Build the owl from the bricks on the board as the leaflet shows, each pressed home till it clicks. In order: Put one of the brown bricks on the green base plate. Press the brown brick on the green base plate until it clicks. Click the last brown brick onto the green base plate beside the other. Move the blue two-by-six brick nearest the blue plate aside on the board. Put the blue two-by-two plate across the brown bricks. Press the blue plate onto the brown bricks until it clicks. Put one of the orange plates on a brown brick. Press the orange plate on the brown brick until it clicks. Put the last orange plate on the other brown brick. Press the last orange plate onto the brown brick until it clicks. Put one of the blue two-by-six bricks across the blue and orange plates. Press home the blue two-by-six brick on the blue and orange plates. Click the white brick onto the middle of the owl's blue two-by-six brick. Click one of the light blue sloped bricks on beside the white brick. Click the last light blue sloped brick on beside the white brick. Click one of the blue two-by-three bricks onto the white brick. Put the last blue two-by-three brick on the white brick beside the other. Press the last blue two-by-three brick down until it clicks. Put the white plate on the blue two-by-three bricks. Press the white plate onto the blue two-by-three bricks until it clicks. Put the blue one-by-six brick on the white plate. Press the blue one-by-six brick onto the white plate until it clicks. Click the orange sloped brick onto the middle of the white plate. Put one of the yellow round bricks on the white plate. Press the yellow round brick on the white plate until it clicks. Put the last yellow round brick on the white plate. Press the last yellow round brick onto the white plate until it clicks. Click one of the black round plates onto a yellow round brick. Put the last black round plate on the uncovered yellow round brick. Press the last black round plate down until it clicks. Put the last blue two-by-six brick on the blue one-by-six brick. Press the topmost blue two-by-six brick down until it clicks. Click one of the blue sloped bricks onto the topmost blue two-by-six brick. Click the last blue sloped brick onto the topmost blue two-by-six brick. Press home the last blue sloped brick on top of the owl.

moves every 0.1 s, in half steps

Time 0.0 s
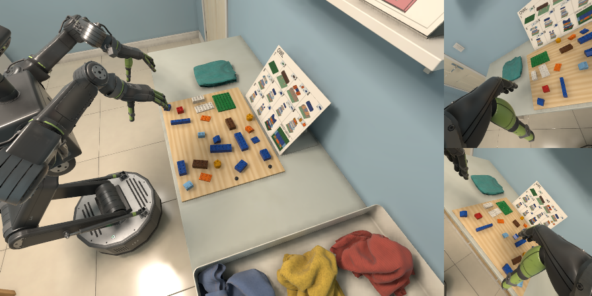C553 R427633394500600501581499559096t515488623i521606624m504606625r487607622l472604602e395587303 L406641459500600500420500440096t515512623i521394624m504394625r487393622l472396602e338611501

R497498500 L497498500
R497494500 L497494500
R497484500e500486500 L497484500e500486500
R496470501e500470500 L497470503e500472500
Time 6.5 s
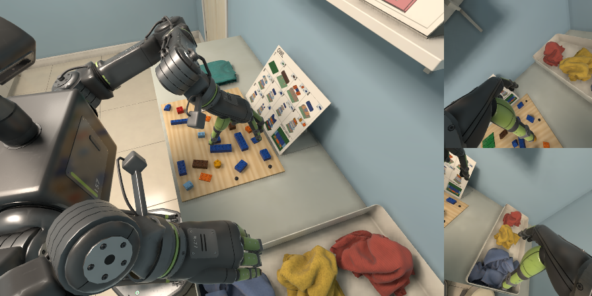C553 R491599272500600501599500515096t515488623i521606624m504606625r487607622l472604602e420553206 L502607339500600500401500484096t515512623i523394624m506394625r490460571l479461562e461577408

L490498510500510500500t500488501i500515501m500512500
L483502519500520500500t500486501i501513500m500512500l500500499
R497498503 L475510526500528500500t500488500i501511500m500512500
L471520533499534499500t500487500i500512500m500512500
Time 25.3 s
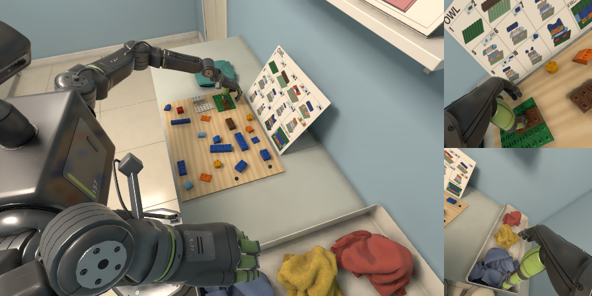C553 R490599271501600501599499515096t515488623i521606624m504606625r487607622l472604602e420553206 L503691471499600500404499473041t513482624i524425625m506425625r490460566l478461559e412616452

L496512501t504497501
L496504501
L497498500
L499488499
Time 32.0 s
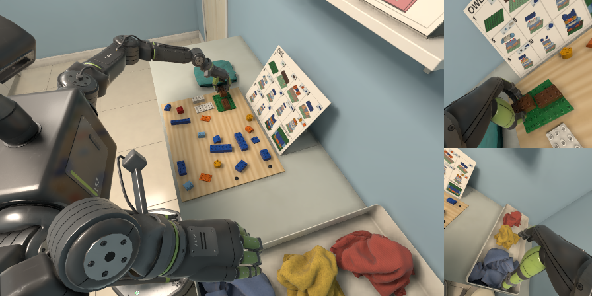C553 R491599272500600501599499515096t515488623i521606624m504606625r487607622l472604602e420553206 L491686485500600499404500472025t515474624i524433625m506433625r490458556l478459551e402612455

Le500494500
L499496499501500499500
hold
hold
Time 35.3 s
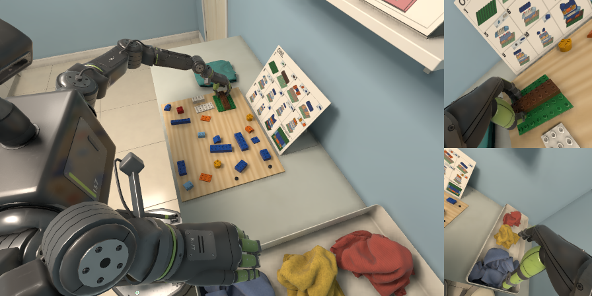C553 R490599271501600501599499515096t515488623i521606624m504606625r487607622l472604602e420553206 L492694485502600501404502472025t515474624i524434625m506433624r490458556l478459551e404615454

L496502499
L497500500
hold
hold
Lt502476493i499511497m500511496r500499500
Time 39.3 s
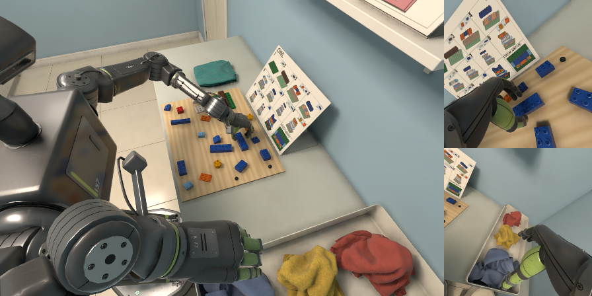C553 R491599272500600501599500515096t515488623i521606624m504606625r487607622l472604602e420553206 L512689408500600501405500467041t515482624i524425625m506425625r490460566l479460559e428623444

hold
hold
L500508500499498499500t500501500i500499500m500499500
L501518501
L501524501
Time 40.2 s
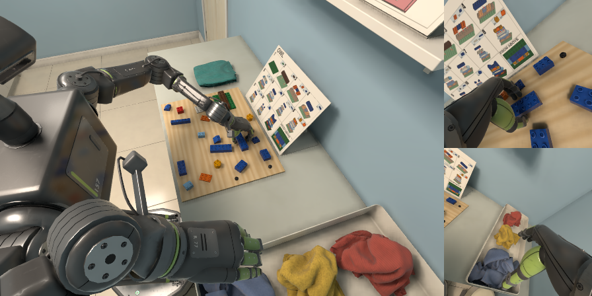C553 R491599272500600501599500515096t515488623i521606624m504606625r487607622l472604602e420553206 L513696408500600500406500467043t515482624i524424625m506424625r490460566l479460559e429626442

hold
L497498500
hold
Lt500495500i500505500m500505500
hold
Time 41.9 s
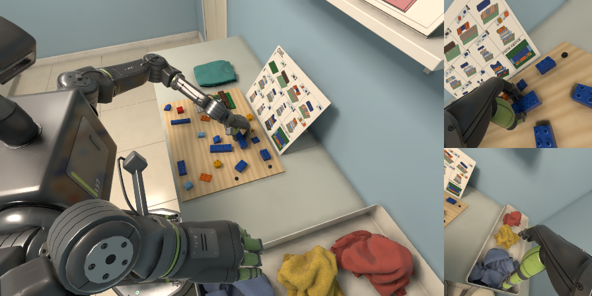C553 R491599272500600501599500515096t515488623i521606624m504606625r487607622l472604602e420553206 L512693411500600500406500467025t515475624i523434626m506434625r490460561l479460555e427625443

L459488553
L456500559r500499497l500500498e453476529
L461506552
L472510538
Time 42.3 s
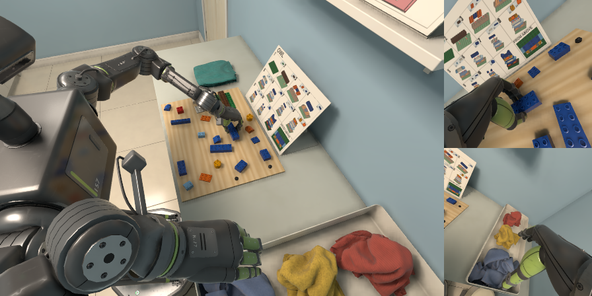C553 R491599272500600501599499515096t515488623i521606624m504606625r487607622l472604602e420553206 L504693421500600500406500467025t515475624i523434626m506434625r490459558l479460553e417620450

L483512522r500499498l500499498
L490510510
L494508503
L499506499r499499499l500499499
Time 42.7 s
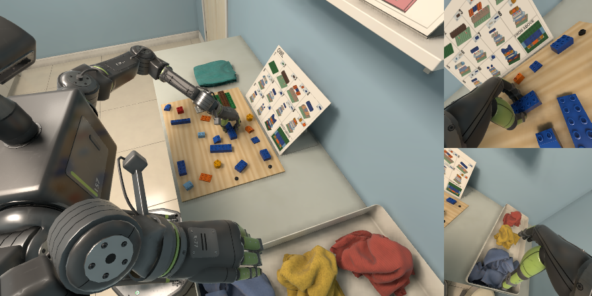C553 R491599272500600501599500515096t515488623i521606624m504606625r487607622l472604602e420553206 L501695425500600500406500467025t515475624i523434626m506434625r490458556l478459551e414620450

L499504499
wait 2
Lt501483496i499508498m500508497
Lt500499500i500501500m500501500
Lt500502500i500498500m500498500
Lt500504500i500496500m500496500
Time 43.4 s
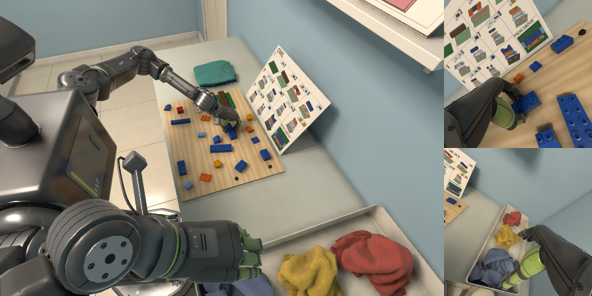C553 R491599272500600501599500515096t515488623i521606624m504606625r487607622l472604602e420553206 L501696425500600500406500467030t514477624i523432626m506432625r490458556l478458551e415621450

Lt500508500i500490500m500490500r500501502l500501501
Li500491500m500491500r500502506l501503503
Lt501503500i500495500m500495500r500501505l500501504
Ll501502504
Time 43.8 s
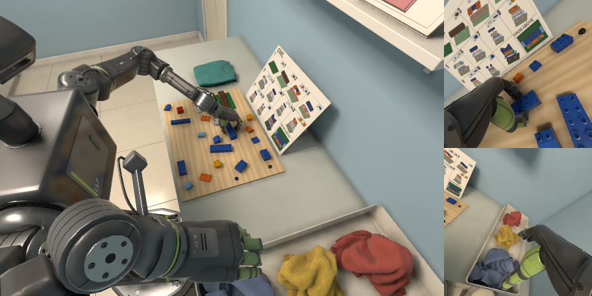C553 R491599272500600501599500515096t515488623i521606624m504606625r487607622l472604602e420553206 L501696425500600500406500467045t515484624i523423626m506424625r490459561l478460554e415621450

L499492499r500500502l501501505
L499484499r500500502
L500474500r500500502l500499503
L499468501r500500502l500500502
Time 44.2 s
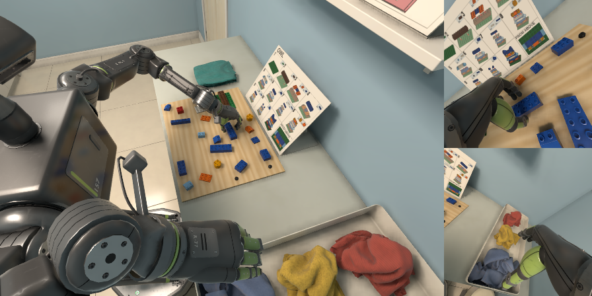C553 R491599272500600501599500515096t515488623i521606624m504606625r487607622l472604602e420553206 L502693425500600500406500467044t515483624i523424626m506424625r490459563l478461559e414620451

L497464500r500500502
L497464500r500500502
L499468499
L499472499r500501501
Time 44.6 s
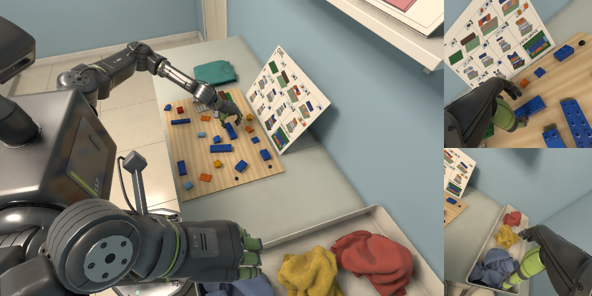C553 R491599272500600501599500515096t515488623i521606624m504606625r487607622l472604602e420553206 L501686425500600500406500467044t515483624i523424626m506424625r490459565l478461560e413617452

L497482500
hold
L499496499
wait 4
Lt500503501i500496501m500504498
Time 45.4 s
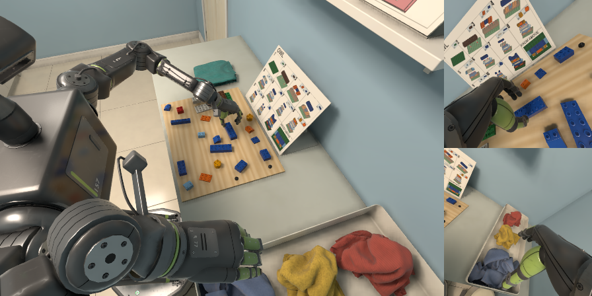C553 R491599272500600501599500515096t515488623i521606624m504606625r487607622l472604602e420553206 L501684424500600500406500467044t515483624i523424626m506424625r490460566l478461560e413616452

Lt499512501i497486501m499520487
Lt499521500i495478500m499527471
Lt500523498i493480498m501525459
Lt501517497i495486496m501512465
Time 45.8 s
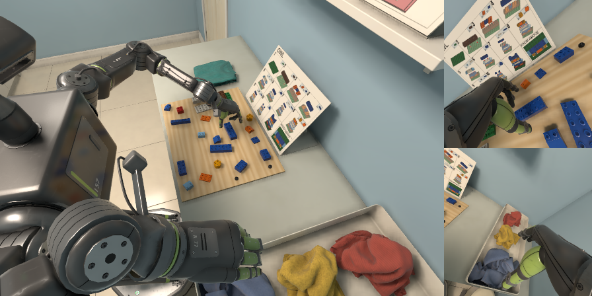C553 R491599272500600501599500515096t515488623i521606624m504606625r487607622l472604602e420553206 L501684424500600500406500467061t514503625i518401626m505452595r490460566l478461560e413616452

Li498493498m500504481
Lt500504499i499495498m501501492
hold
hold
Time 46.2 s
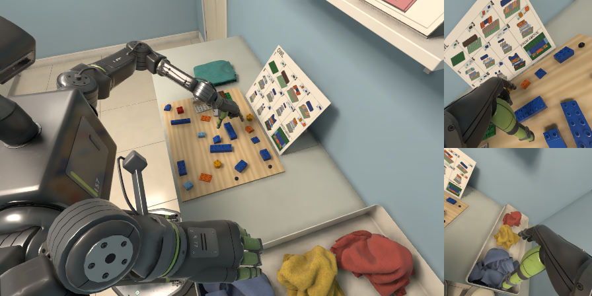C553 R491599272500600501599500515096t515488623i521606624m504606625r487607622l472604602e420553206 L501684424500600500406500467071t515512623i516395624m506456575r490460566l478461560e413616452

hold
hold
L500496500t500498501i499502501
L511490495500498500500t500484501i499518499
L526484486500496500500t501483500
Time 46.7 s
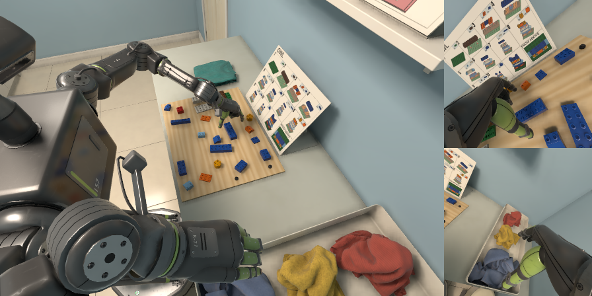C553 R491599272500600501599499515096t515488623i521606624m504606625r487607622l472604602e420553206 L503683424500600500406500466056t515503625i514407625m507457574r490460566l478461560e414616452

L547490477500494500500t500487498i500513495
L566502470500492500500t500492493i501512484
L579514463500490500500t501489485i502511485e580520456
L583522462501490499500t501491486i502508490e585522447
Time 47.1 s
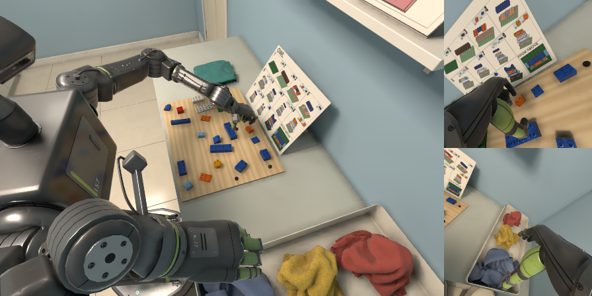C553 R491599272500600501599499515096t515488623i521606624m504606625r487607622l472604602e420553206 L519685417500600499408500460031t516487613i516423608m507457574r490460566l478461560e427620445

L571528467501492499500t501492490e569524448
L553532474501492499500t500496496
L530530485501492499500
L513524493t500498499
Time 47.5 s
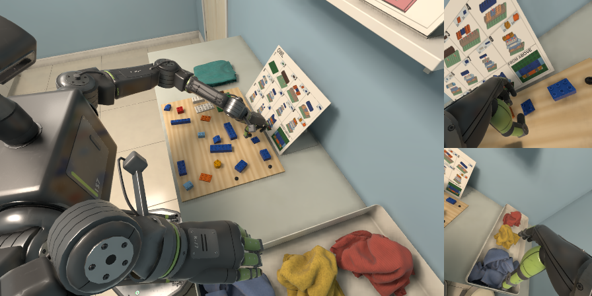C553 R491599272500600501599499515096t515488623i521606624m504606625r487607622l472604602e420553206 L529692412500600500411500455025t516482607i517425608m507457574r490460566l478461560e439625435

L503514497499498499500
L499504499
L499498501
hold
L499500501
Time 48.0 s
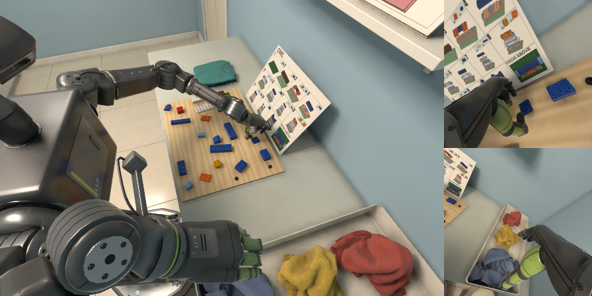C553 R491599272500600501599500515096t515488623i521606624m504606625r487607622l472604602e420553206 L530693412500600500411500454024t516480606i517425608m507457574r490460566l478461560e440626434

L499510501
L497522500
L497528500503500500500
L497528500
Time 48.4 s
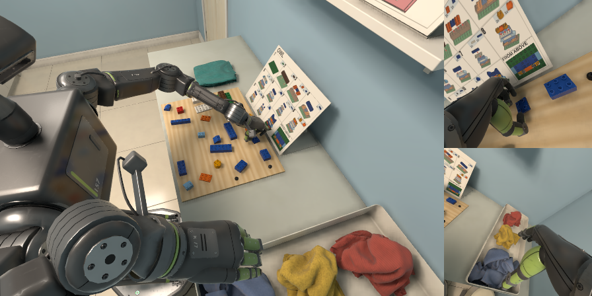C553 R491599272500600501599500515096t515488623i521606624m504606625r487607622l472604602e420553206 L529698412500600501411500454024t516480606i517425608m507457574r490460566l478461560e440628433

L497522500500500500500
L499516501
L499512501
L499508499
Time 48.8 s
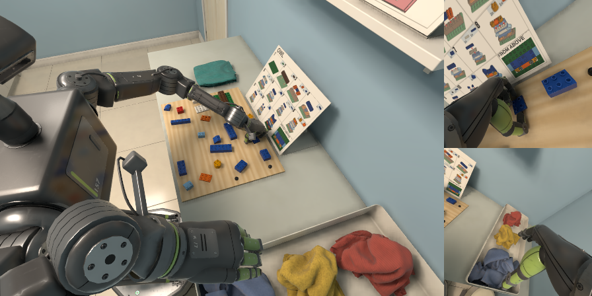C553 R491599272500600501599500515096t515488623i521606624m504606625r487607622l472604602e420553206 L530702412500600501411500454024t516480606i517426607m507457574r490460566l478461560e440630431

Li499500500
Lt501501500i499500501
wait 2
Lt500496500i500504501
hold
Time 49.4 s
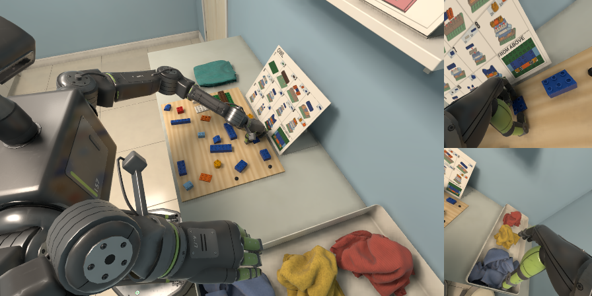C553 R491599272500600501599499515096t515488623i521606624m504606625r487607622l472604602e420553206 L530702412501600501411501454022t517479606i517427607m507457574r490460566l478461560e441631431

Li501504501
Li500505500
Lt500497500
Li500505500
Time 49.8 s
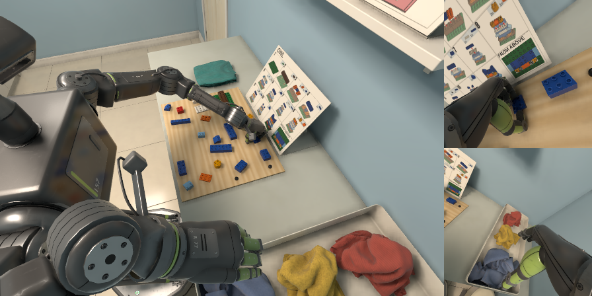C553 R491599272500600501599500515096t515488623i521606624m504606625r487607622l472604602e420553206 L530702412501600501411501454017t517476606i517431607m507457574r490460566l478461560e441631431

Lt501497501
Lt501500500i500501500
Lt501495498i501506498m500500498r500499498l501499498
Lt501490496i502511495m500500497r500500497
Lt501489496i502512495m500500497r500500497l501500497
Lt501487496i502513495m500500497r500500497l501500497
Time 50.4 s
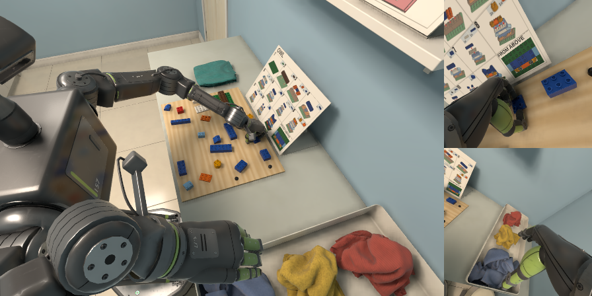C553 R491599272500600501599499515096t515488623i521606624m504606625r487607622l472604602e420553206 L530702412500600501411501454015t517474606i517432607m507457571r490460563l479461557e441631431

L494500500m500500497r500500497
L496482501m500500497r500500497l500500498
L493464507m500500497r500500497l500500498
L484450527500502500500e482468531
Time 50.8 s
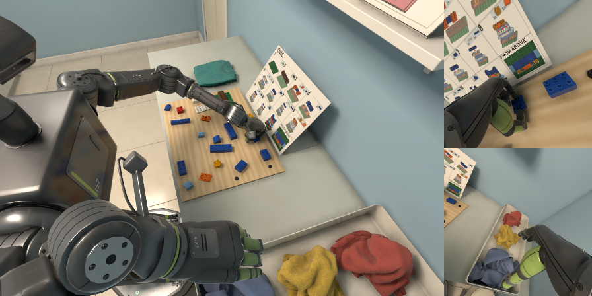C553 R491599272500600501599500515096t515488623i521606624m504606625r487607622l472604602e420553206 L529699413500600500411500454015t517475607i517432607m507457568r490460560l479461554e440629433

L471452550500504500500m500500497r500499497l500499498
L460460571500506500500
L453470587500508500500
L449476594500508500500m500499498r500499499l500499499
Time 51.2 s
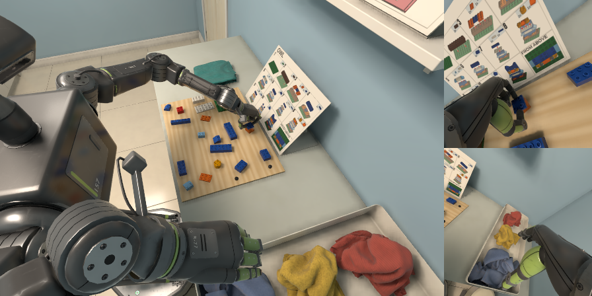C553 R491599272500600501599499515096t515488623i521606624m504606625r487607622l472604602e420553206 L521690427500600501409500458015t517475607i517432607m507457565r490459557l479460552e429622443

L449482594499508499500
L449488594499508499500
L449492594499508501500m500499499r500499499l500499499e444470529
L449494594500508500500
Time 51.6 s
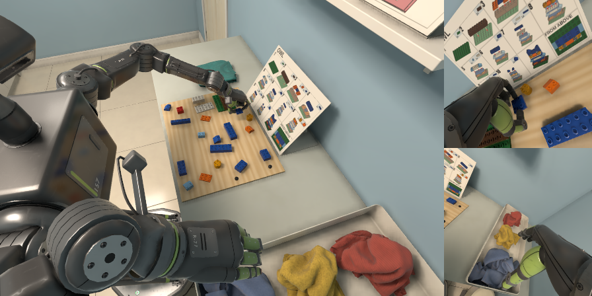C553 R491599272500600501599499515096t515488623i521606624m504606625r487607622l472604602e420553206 L510688448500600500407500464015t517475607i517432607m507455563r490458556l478459551e415616451

L449496594500506500500
L449502591500506500500
L453506587500508500500
L460510574500508500500
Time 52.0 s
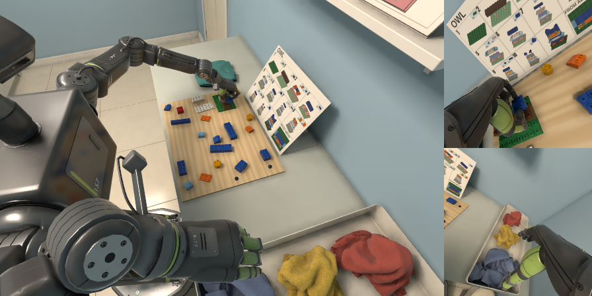C553 R491599272500600501599500515096t515488623i521606624m504606625r487607622l472604602e420553206 L499688468500600500405500469016t517475607i517432607m507455563r490458556l478458551e405613454

L468510559503506500500
L477514536503506500500
L487514521
L493508510
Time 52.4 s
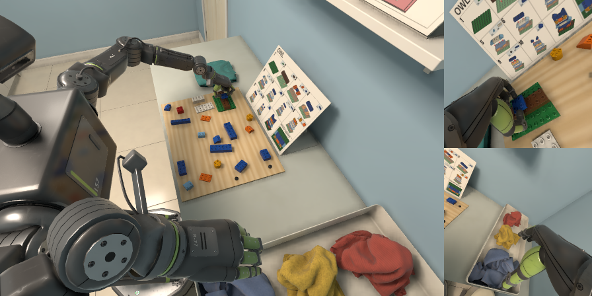C553 R491599272500600501599499515096t515488623i521606624m504606625r487607622l472604602e420553206 L494692478500600501404500473016t517475607i517432607m507455563r490458556l478458551e404613455

hold
hold
hold
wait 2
L500496494
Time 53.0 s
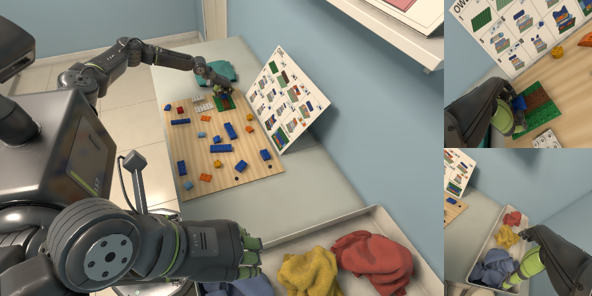C553 R491599272500600501599500515096t515488623i521606624m504606625r487607622l472604602e420553206 L494692478500600501404500473016t517475607i517432607m507455563r490458556l478458551e404614455

hold
hold
hold
L497500500496500501500
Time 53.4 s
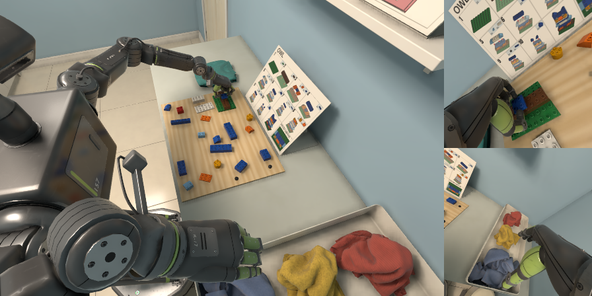C553 R491599272500600501599500515096t515488623i521606624m504606625r487607622l472604602e420553206 L494692478500600500404500473016t517475607i517432607m507455563r490458556l478458551e404614455

L496502499491498503500
L497504497493498501500
L499506499496500501500
L499504499
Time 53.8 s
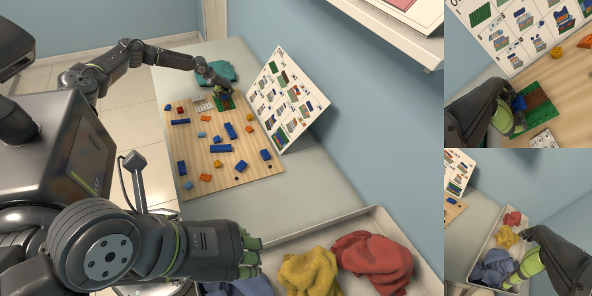C553 R491599272500600501599500515096t515488623i521606624m504606625r487607622l472604602e420553206 L494694478499600496404497472016t517475607i517432607m507455563r490458556l478458551e405615454

L499502499
hold
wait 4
L497496500
hold
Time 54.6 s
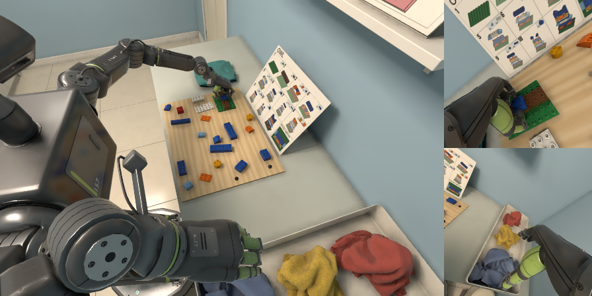C553 R491599272500600501599500515096t515488623i521606624m504606625r487607622l472604602e420553206 L494694478499600496404497472016t517475607i517432607m507455563r490458556l478458551e405615454

hold
hold
L499498499
L500500497500500497500t500487494i502512496r499499500
L499502496
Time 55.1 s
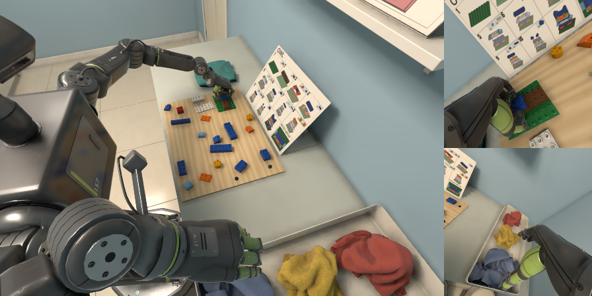C553 R491599272500600501599500515096t515488623i521606624m504606625r487607622l472604602e420553206 L494694478500600496404499472016t517474607i517432608m507455563r490457556l478458551e405615454

L497504497
L499510499
L499516499
L497522497t501486495i503514494
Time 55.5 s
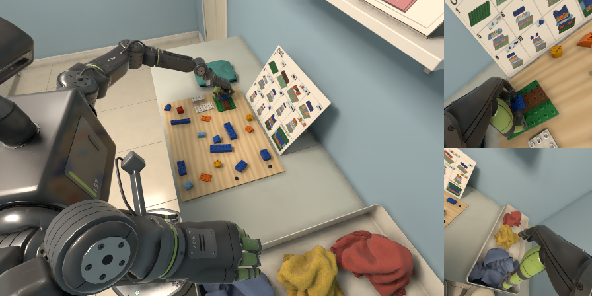C553 R491599272501600501599499515096t515488623i521606624m504606625r487607622l472604602e420553206 L494695478500600496404499472014t516473605i517433607m507455563r489457556l478458551e405616454

L499524499
hold
L497516497t501487497i501512497
L497508497
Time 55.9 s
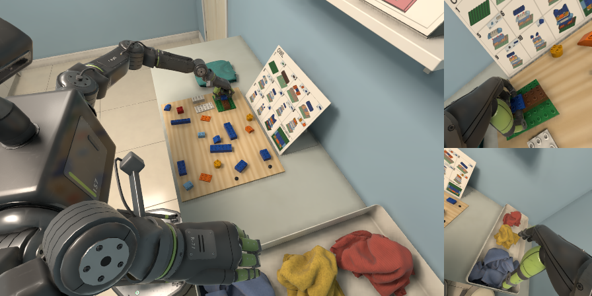C553 R490599272501600501599499515096t515488623i521606624m504606625r487607622l472604602e420553206 L494696478501600496404500472014t516473605i519433606m507455563r489457556l478458551e405616454

L497500497
L499500499
hold
hold
L499498499500500500500
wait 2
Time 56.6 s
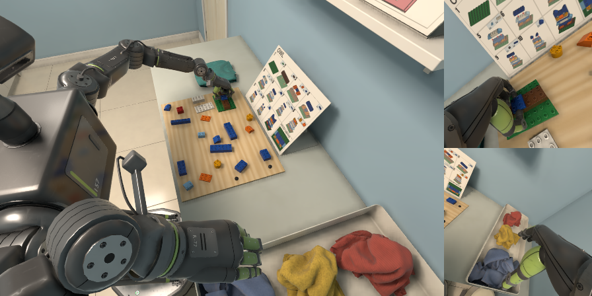C553 R491599272500600501599499515096t515488623i521606624m504606625r487607622l472604602e420553206 L494695478500600496404499472014t516473606i518433608m507455563r489457556l478458551e405616454

hold
L499498499
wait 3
Lt502488495
Lt501494498i501506498
L499500499t500501500i500500501
